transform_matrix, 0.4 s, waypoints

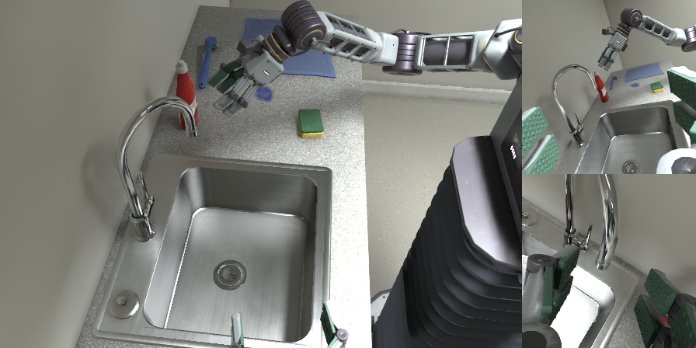R 695 -187 1215, 72 25 -65, 33 -94 0, 69. L 522 336 1283, 25 -97 -7, -97 -25 -2, 112. Camera 521 610 1909, 7 -64 -77, -99 -11 0
right matrix: 0.612 0.331 0.719 0.695 0.217 -0.944 0.250 -0.187 0.761 0.003 -0.649 1.215; gripper: 0.069
left matrix: -0.004 -0.968 0.253 0.522 -0.073 -0.252 -0.965 0.336 0.997 -0.022 -0.069 1.283; gripper: 0.112

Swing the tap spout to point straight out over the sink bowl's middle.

right matrix: 0.612 0.331 0.718 0.717 0.217 -0.944 0.250 -0.179 0.761 0.003 -0.649 1.195; gripper: 0.064
left matrix: -0.004 -0.967 0.254 0.522 -0.073 -0.253 -0.965 0.336 0.997 -0.023 -0.070 1.283
